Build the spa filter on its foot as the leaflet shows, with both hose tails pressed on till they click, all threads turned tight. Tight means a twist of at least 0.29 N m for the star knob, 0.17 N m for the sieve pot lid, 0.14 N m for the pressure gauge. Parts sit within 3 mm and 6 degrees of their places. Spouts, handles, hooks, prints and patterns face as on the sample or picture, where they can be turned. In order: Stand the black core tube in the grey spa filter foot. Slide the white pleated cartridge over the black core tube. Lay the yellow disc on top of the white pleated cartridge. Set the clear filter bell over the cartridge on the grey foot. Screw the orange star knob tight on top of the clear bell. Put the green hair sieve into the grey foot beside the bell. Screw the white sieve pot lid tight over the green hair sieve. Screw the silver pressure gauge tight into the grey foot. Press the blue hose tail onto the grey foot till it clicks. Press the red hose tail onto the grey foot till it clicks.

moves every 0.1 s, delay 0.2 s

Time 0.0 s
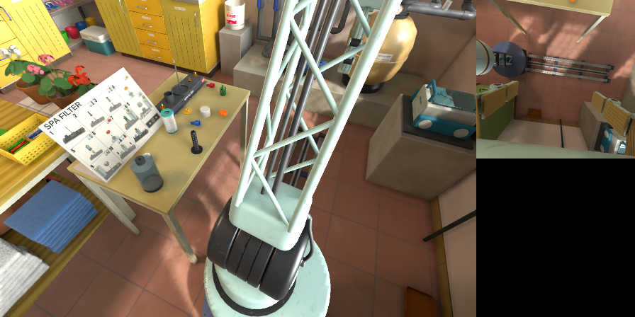C551 R591598430500600500540500591176e542453341

hold
B500496500
B500485500
B500469500
B500455500
B500447500
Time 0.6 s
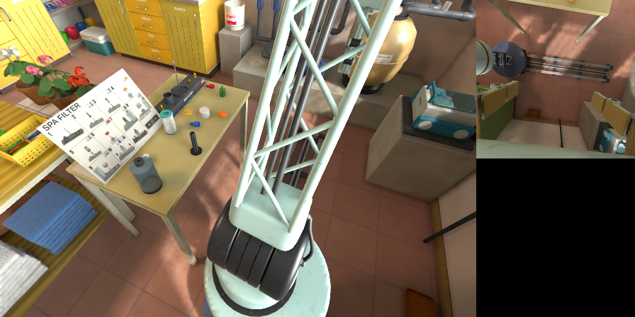C551 R591597430500600501540499591176e541453340

B500444499
B499445499
B499452500
B500464500
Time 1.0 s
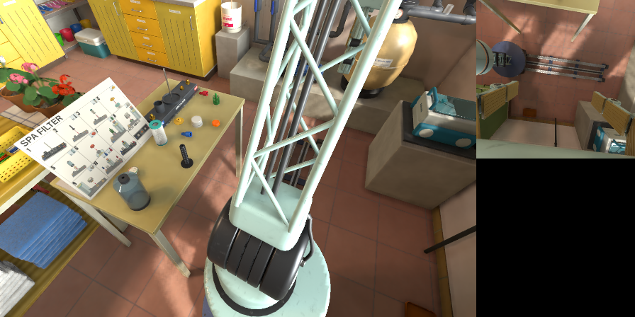C551 R591598430500600500540500591176e540453338

B501480500
hold
hold
hold
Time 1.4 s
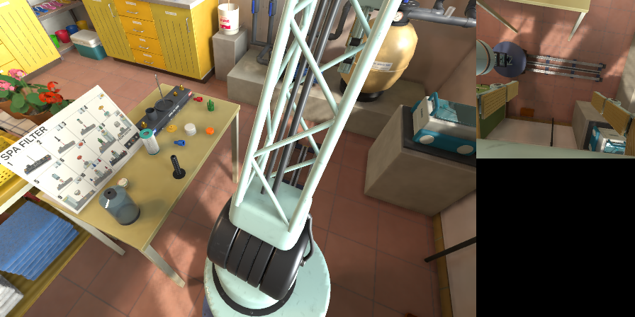C551 R590598430500600499540501591176e541453341

hold
hold
hold
R487500497500502500460
R473502493500504500460
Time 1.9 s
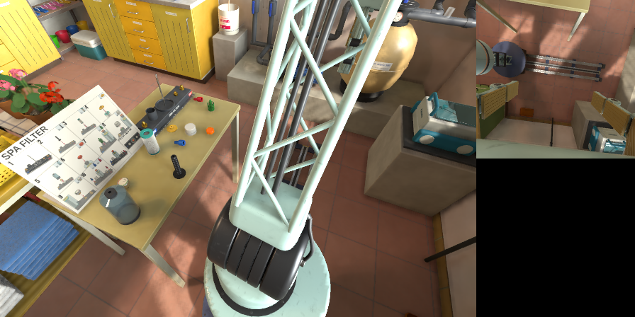C551 R591598430500600500540500591176e542453341

R455510488500505500460
R446520486500505500460
R440527485500505500460
R439527485500505501460
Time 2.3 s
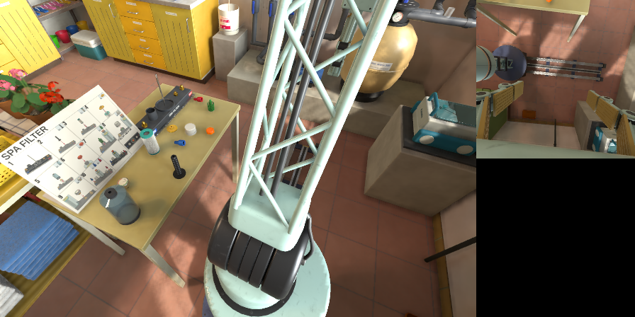C551 R581599428500600500545500590151e537451339

R440527484500506501460
R440528485500506502460
R439527485500506502460
R439527485499505503469
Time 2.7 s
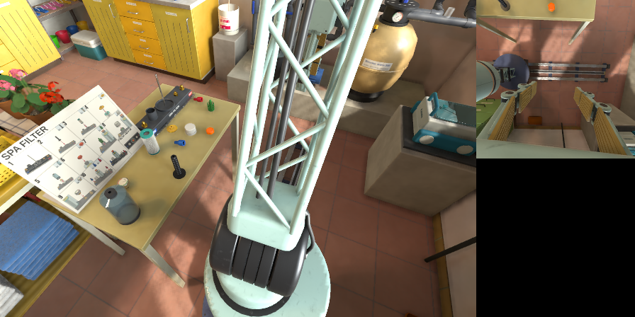C551 R556610422502600500552499586093e527449336

R439527484499505503500
R439527484500506503500
R439527484500506502500
R439527485500506503500
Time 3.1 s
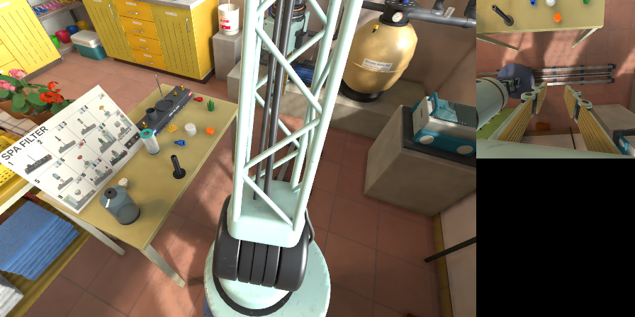C551 R531622415502600500558499581047e518449338

R439528486500505503500
R440527484500506503500
R439528484499506503500
R439528485499506503500
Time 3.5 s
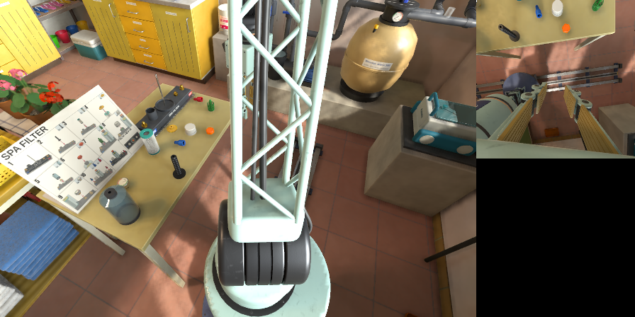C551 R507633409503600501565498576047e507450343

R439528485500505503500
R438527485500505503500
R438527484500505504500
R439528484499506504500
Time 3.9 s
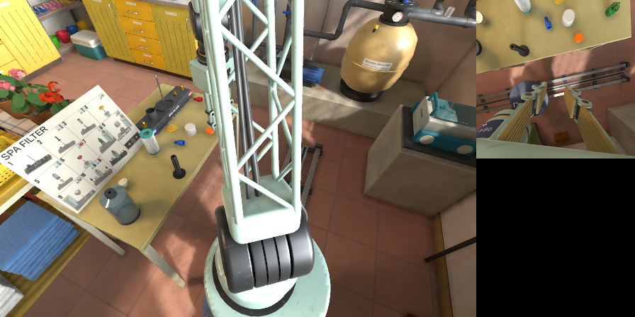C551 R482644403503600500571497570047e492455351

R439528484499506503500
R439528485499506503500
R444526487499505503500
R454523488499504503500
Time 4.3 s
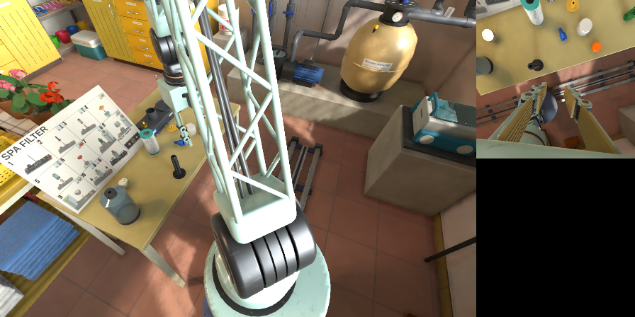C551 R457655397503600501577498564047e473461357

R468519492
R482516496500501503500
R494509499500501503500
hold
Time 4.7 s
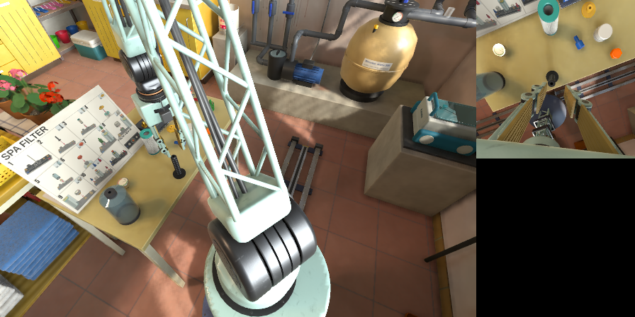C551 R438665392503600500580498560047e457469361

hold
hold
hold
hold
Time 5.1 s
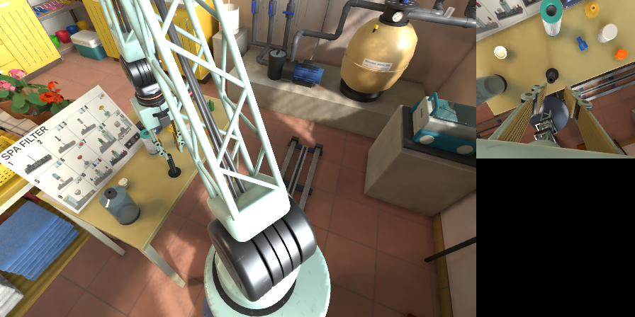C551 R437667392501600500581499559047e456470363

R490494503
R480492506
R470503509
R468522510
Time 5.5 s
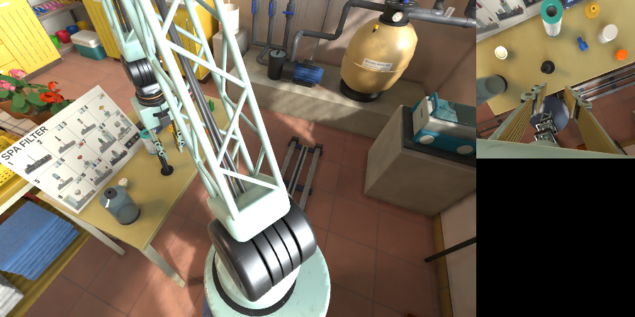C551 R435667392500600500581500559047e456470362

R477535507
R491536502
R500528500
R500519500
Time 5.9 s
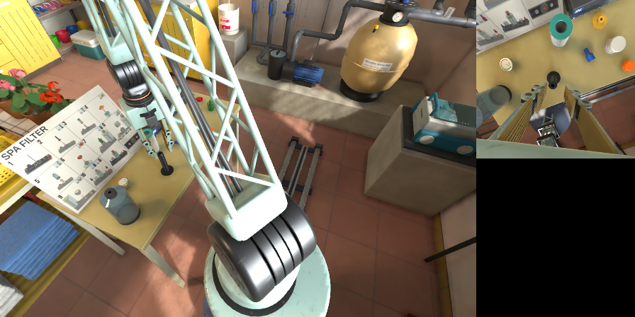C551 R425673396501600500581499559047e447476366

R500508500
hold
R500500500
hold
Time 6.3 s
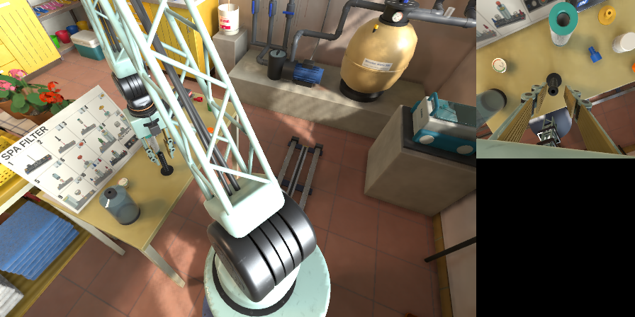C551 R424682396500600500581500559047e442483372

R499500500
R496500501
R492500502
hold
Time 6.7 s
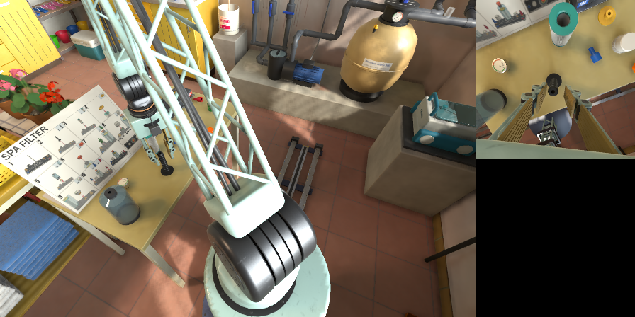C551 R424682396500600500581500559047e442483372

hold
R500500500
hold
hold
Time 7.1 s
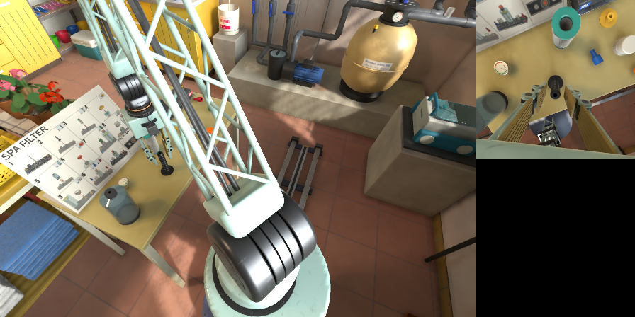C551 R422682396500600500581500559047e441483371

hold
R500500500500500500471
hold
hold
hold
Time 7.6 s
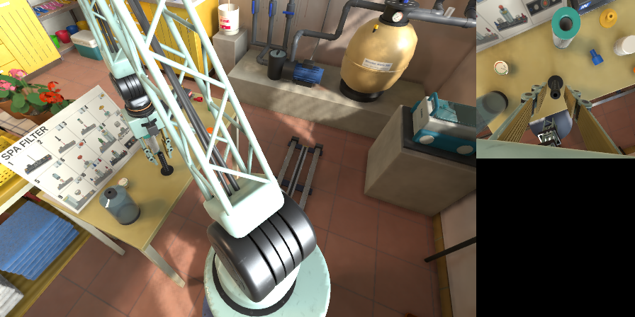C551 R422682396500600500581500559047e441483371

hold
hold
hold
R500499500500500500495
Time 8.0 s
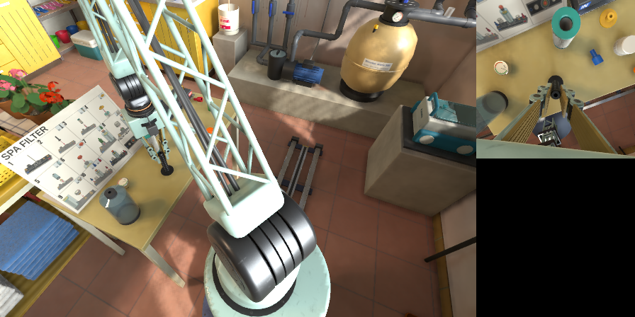C551 R422682396500600500581500559022e441483371

hold
hold
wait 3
R500486503500499500500
R500471509
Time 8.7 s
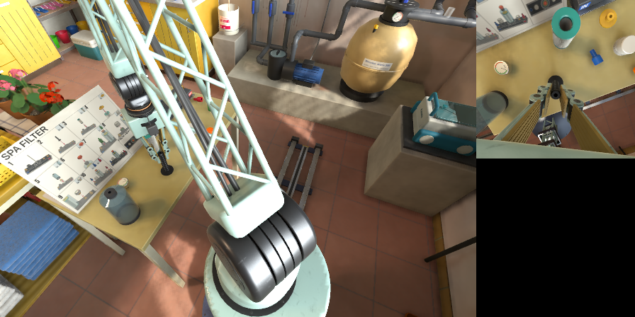C551 R422681396500600500581500559021e441483371

R502457521500498500500
R502454535499497500500
R502453545499497500500
R502455550
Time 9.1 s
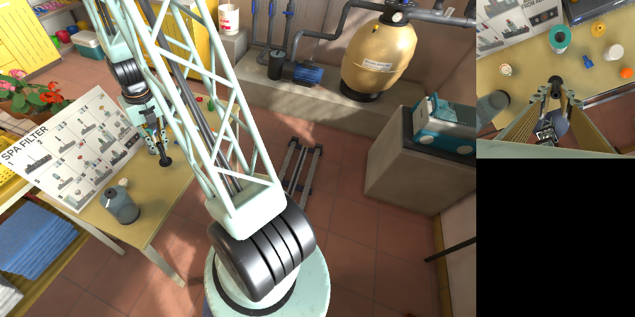C551 R422669402500600501579500561021e447476366

R502459553501498500500
R502460554501497499500
R500461555
R497462556501498499500
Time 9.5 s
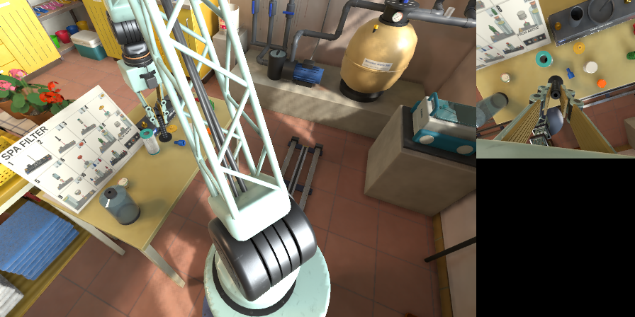C551 R423651422499600499577501564021e458470365

R494465557502497500500
R491468558502497500500
R488471559502498500500
R484474560501498500500
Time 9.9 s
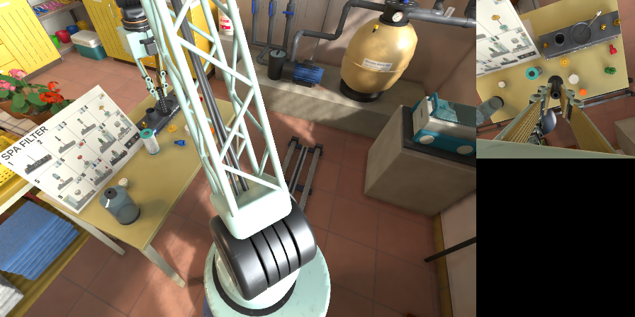C551 R422635445500600499575501566021e463471368

R480478560501497500500
R477480560502497500500
R474484561503498501500
R472487560503498501500
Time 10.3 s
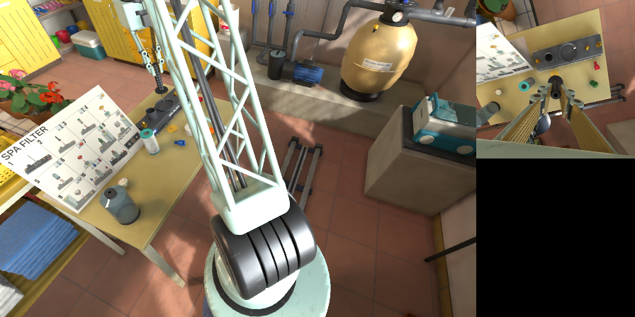C551 R415624469501600498572501569021e461478378

R474496554502497501500
R478505545
R486512529
R493514515
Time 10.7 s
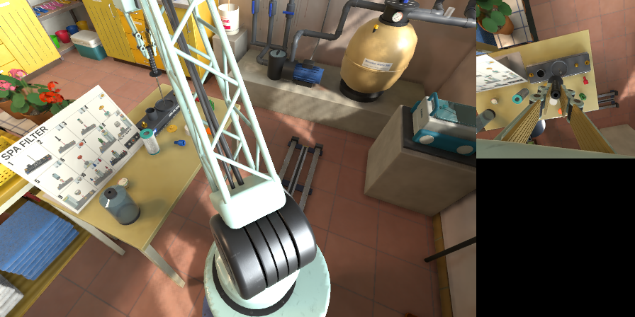C551 R405619491501600498570501572021e455494392

R497510504
R499505501502499501500
hold
hold
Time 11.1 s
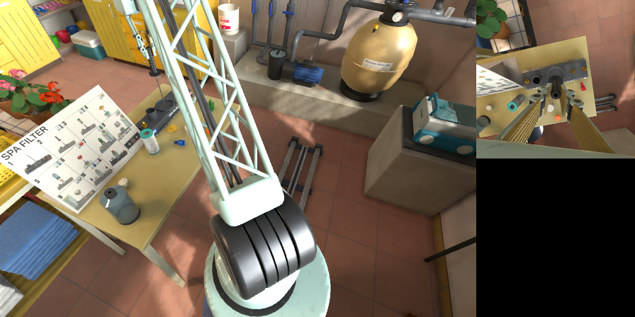C551 R403624497500600499570500572021e452501398

hold
hold
hold
R499501499
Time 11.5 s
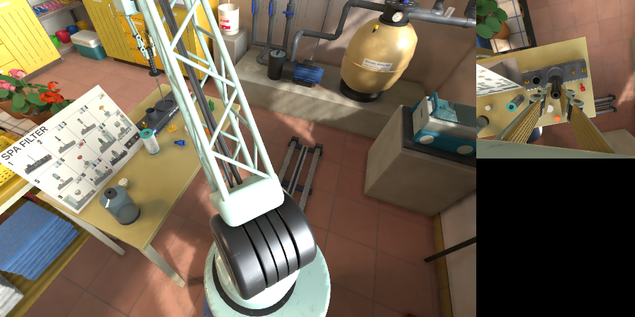C551 R403624497500600500569500572021e452500397

hold
hold
hold
R501507501
R501515501500500499500
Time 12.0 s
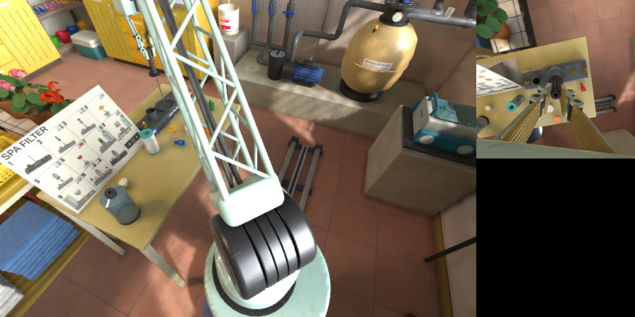C551 R402624497500600500569500572021e452501397

R501528501
R500537500
R500546500
R500552500
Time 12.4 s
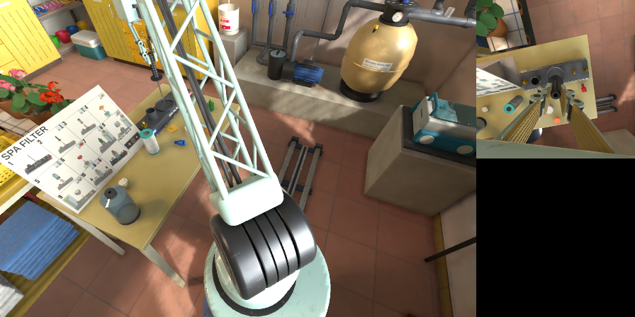C551 R403632497501600500569500572021e451503399

R500554500
R500553500
R500550500
R501546500
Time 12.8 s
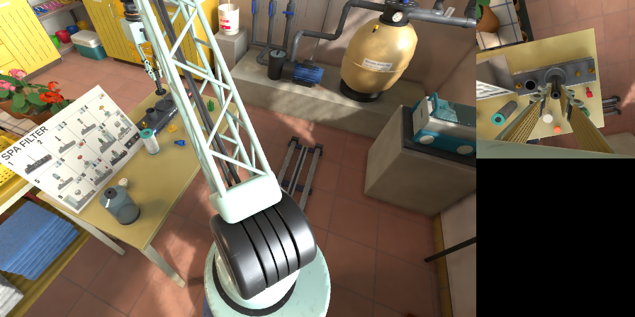C551 R403653497501600499569500572021e449511404

R500534500
R500523499
R500509499
hold
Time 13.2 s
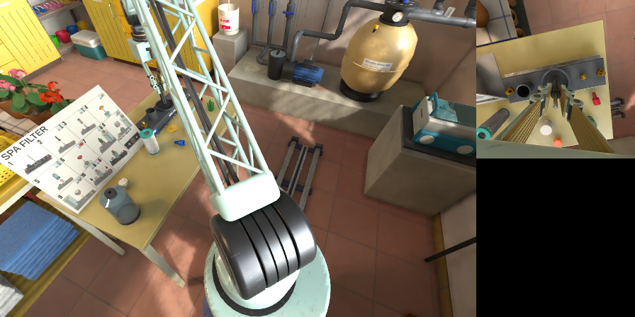C551 R403670497501600500569500572021e446520409

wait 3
R500500500
R500500500500500500514
hold
hold
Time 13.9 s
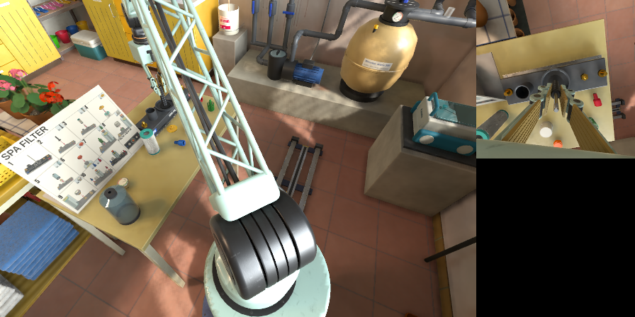C551 R403671497501600500569499572021e446521409

hold
hold
hold
hold
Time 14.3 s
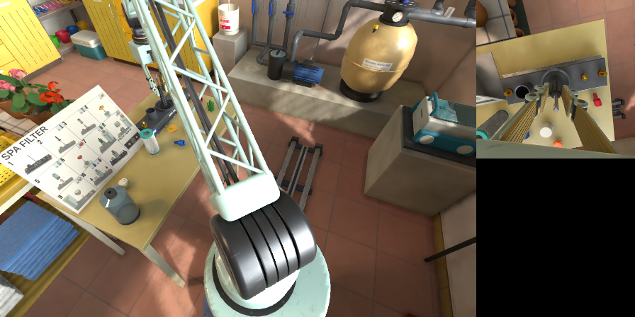C551 R403671497501600500569499572035e446521409

hold
R500485500500500500540
R500468500500500500540
R500448500500500500540
R500441497499501500534
R500447484499503500500
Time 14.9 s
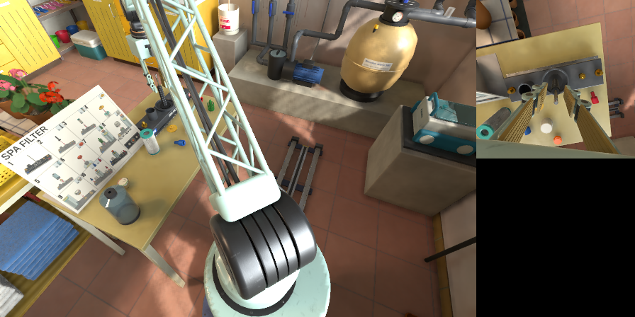C551 R403663497500600501569499572052e447518408

R500461468499504500500
R498487451499504500500
R498508441499504499500
R498522436499504499500
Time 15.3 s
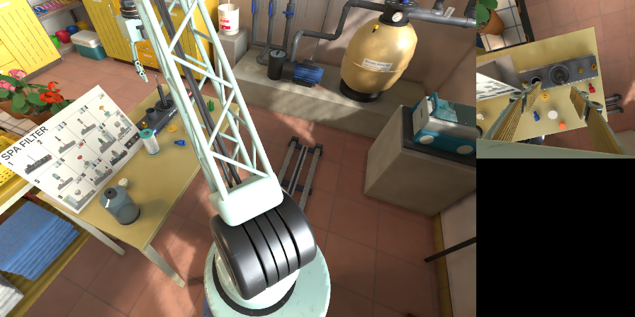C551 R402644489500600501572500570079e450503398

R498524436499504500500
R499524436498504500500
R499525436498504500500
R498525437498504499500
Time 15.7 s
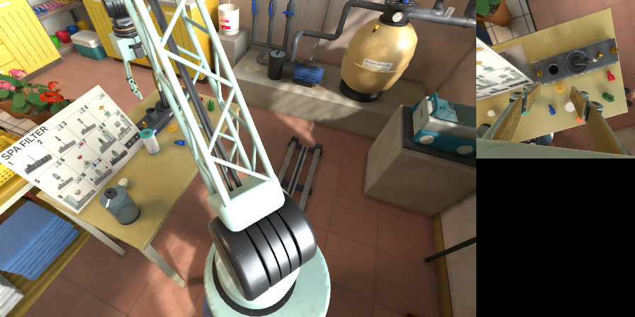C551 R401652463500600502576499565079e448491386

R498525438498504499500
R498523444497503500500
R499521453497502500500
R500518469498502500500
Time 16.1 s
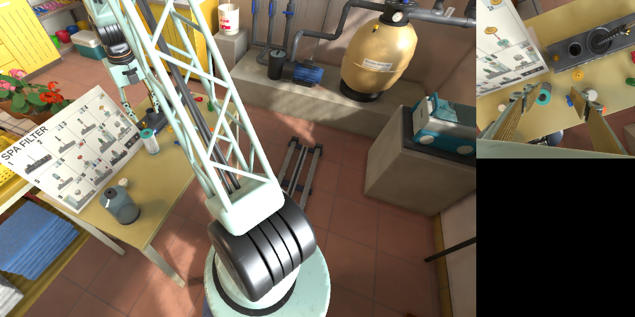C551 R401662438500600502579499561079e444486377

R499514484
R500508494
hold
hold
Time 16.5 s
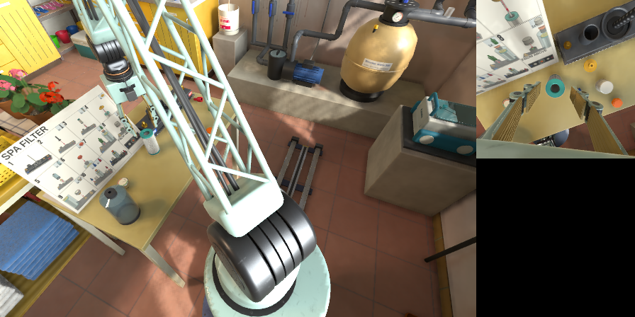C551 R400669426500600502581499559079e440485373

hold
hold
hold
hold
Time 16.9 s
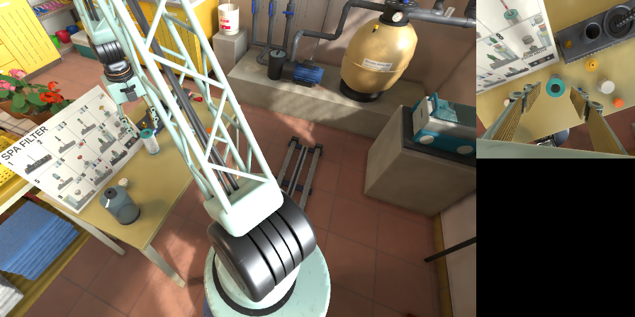C551 R400669426500600500581500559079e440486374

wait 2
R500513500
R500526500
R499530501
R500521500
R500509500
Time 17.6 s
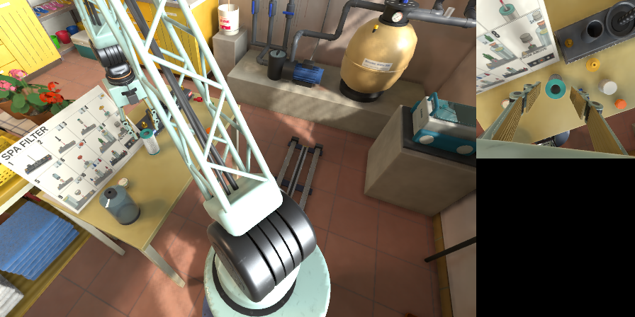C551 R400674426500600500581500559079e438489377

hold
hold
hold
R500501500500500500475
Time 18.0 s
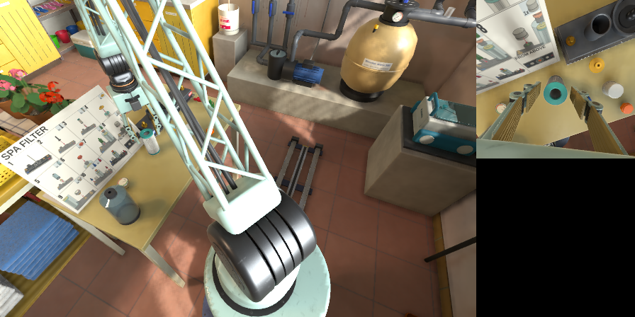C551 R400680426500600500581500559079e436493379

hold
hold
hold
hold
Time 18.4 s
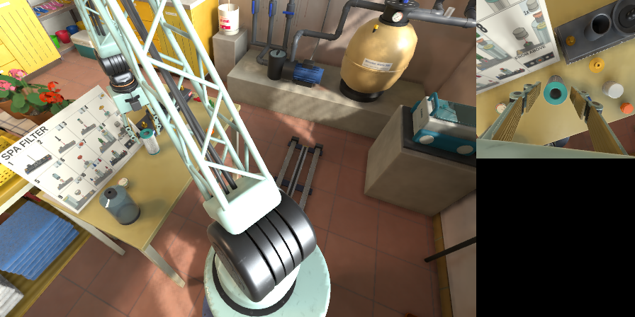C551 R400680426500600500581500559075e436493379

hold
hold
hold
R500500500500500500504
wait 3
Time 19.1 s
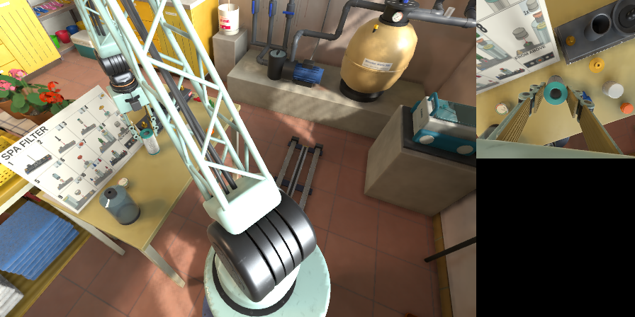C551 R400680426500600500581500559054e436493379

hold
hold
hold
R500500500500500500495
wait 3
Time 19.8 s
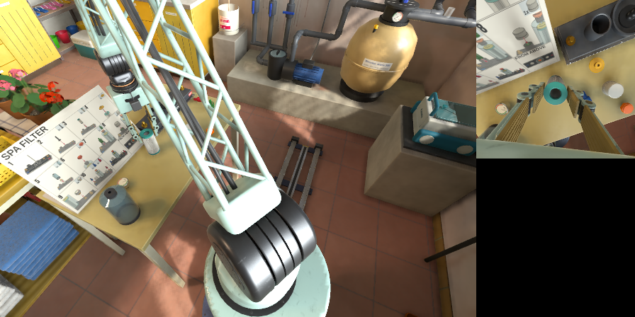C551 R400680426500600500581500559057e436493379

R500500500500500500497
hold
R500500500500500500496
R500500500500500500490
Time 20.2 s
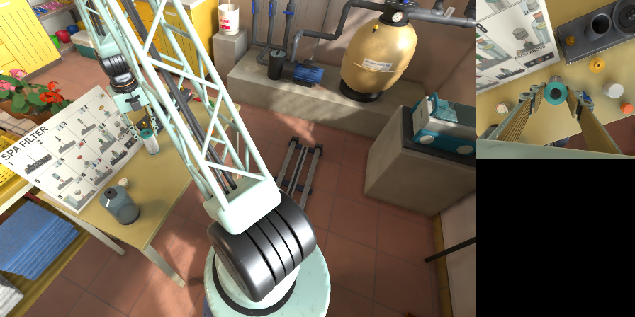C551 R400680426500600500581500559053e436493379

hold
R500492501500500500510
R500478502500499500500
R500462508500498500500
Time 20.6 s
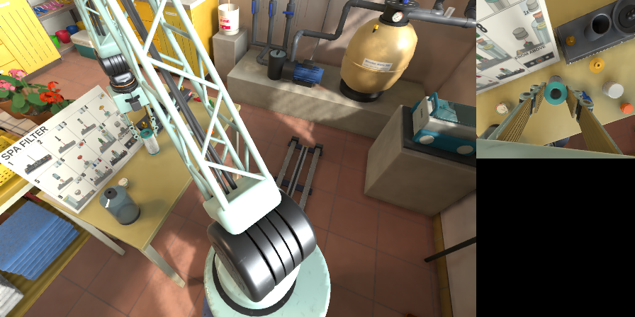C551 R400680426500600500581500559051e436493379

R500451519500497500500
R501448531499496500494
R502450541499496500500
R501463538
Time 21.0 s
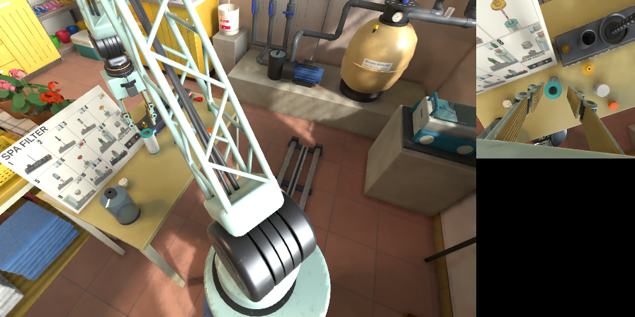C551 R400664431500600501579500562063e441486375

R500482522
hold
hold
R500500500
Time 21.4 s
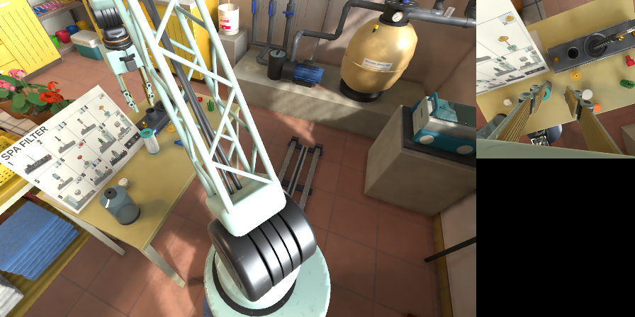C551 R401651443499600499577501564054e447482375

R500500500500500500525
R500503494
R500507486
R500516476
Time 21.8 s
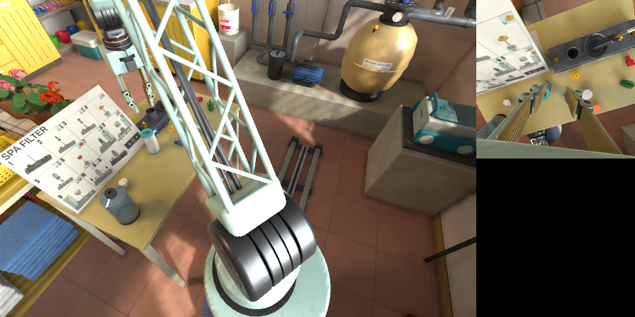C551 R401651443499600499577501564054e447482375

R501528470
R500535470
R500532474500500499500
R500522483
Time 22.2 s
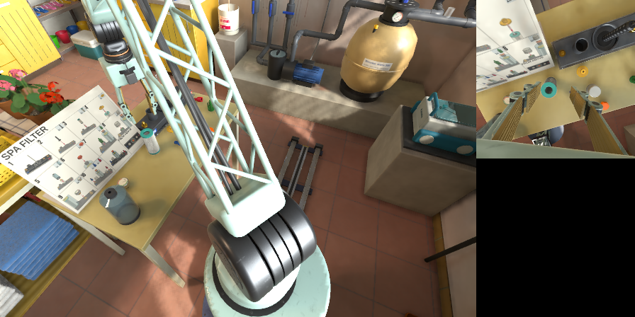C551 R401660433500600500577501564079e445482373

R500515491500500500500
R500509497
hold
R500500500
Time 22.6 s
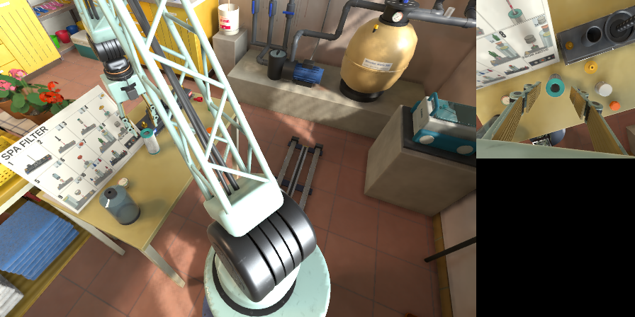C551 R401669426500600500577500564079e440486374

hold
R500500500
R500510500
R499523501
R499529501
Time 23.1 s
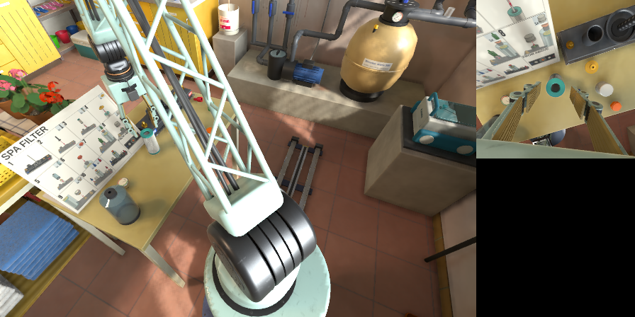C551 R401669426500600500577500564079e440486374

R500524500
R500512500
R500505500
hold
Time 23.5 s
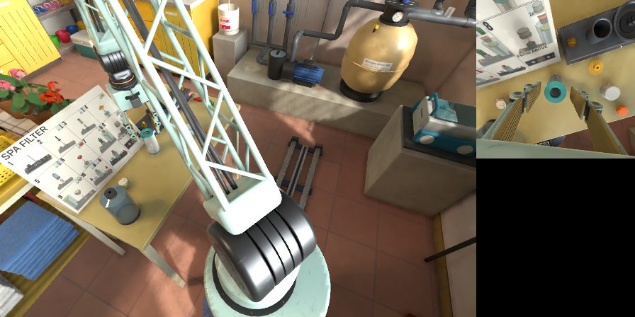C551 R401679427500600500577500564079e436492379

hold
R500500500500500500475
hold
hold
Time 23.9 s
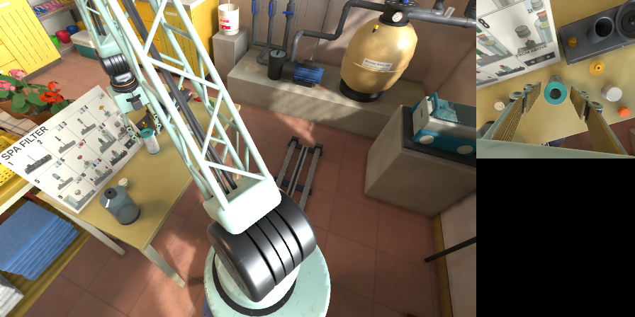C551 R401680427500600500577500564079e436493380

hold
hold
hold
R500500500500500500503
